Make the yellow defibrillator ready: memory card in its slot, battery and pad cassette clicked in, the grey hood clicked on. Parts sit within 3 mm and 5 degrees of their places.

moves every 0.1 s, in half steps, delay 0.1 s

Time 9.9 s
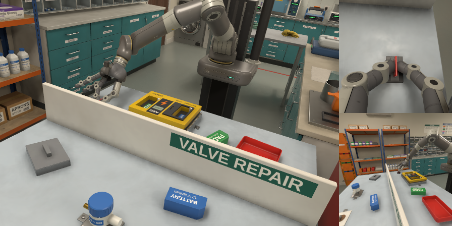C529 R438640518466576445412494546000t500488676i530623658m500510679r470623658e543534540

R500498500i500492506m500470483r500492506
R500488500t500520490i500492506m500470483r500492506
R502476501i500492506r500492506
R502460501i500492505r500492505
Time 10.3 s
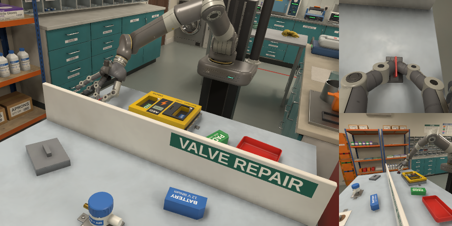C529 R438640518466576445412495546000t500489675i530615665m500509677r470615665e544534540

R506446499i500492505r500492505
R531436496i500492505r500492505
R562434491i500492505r500492505e572446514
R592446487503502500500i500492505r500492505
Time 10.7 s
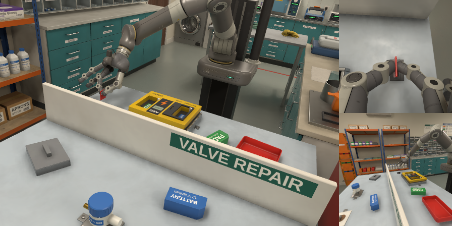C529 R443627517466576445412494547000t500489675i530605671m500509677r470605671e549526543

R610466483
R616478482
R614482485
R609484484e591460538
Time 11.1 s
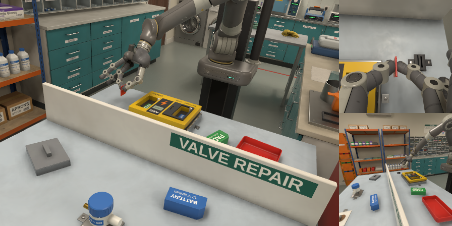C529 R467619514465577446412494548000t500489675i530598675m500509677r470598675e571514548

R605486484e587466540
R599486484e574462558
R595488486e554452581
R592490487e527444608
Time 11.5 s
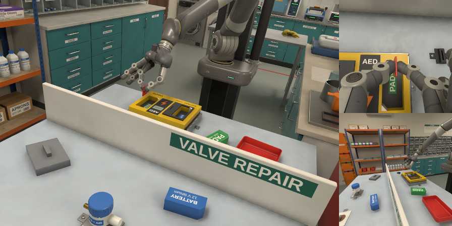C529 R489616511465577446412494547000t500489675i530598676m500509677r470598676e590505559

R591492486e500442623
R591494486e478448626
R581510488e490472577
R566530492501500498500e527502500
